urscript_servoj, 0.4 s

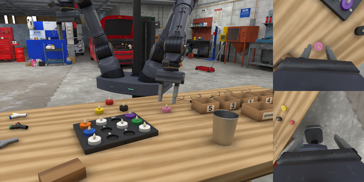R joints -23 14 1 84 -19 90 25, 422 -150 302, 0 0 -100, 0 -100 0, 110. L joints 26 18 4 113 -25 31 -10, 430 360 54, 24 -2 -97, -9 -100 0, 50. Torso joints 506. Camera 1188 584 318, -87 -42 -28, -43 90 0
servoj([-0.3973, 0.2530, 0.0165, 1.4654, -0.3235, 1.5697, 0.4380]) # right
rq_move(0) # right
servoj([0.4459, 0.3197, 0.0626, 1.9679, -0.4379, 0.5412, -0.1795]) # left
rq_move(140) # left
set_torso([0.506])

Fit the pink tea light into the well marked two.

servoj([0.4443, 0.3850, 0.0318, 1.9831, -0.4729, 0.4569, -0.1548]) # left
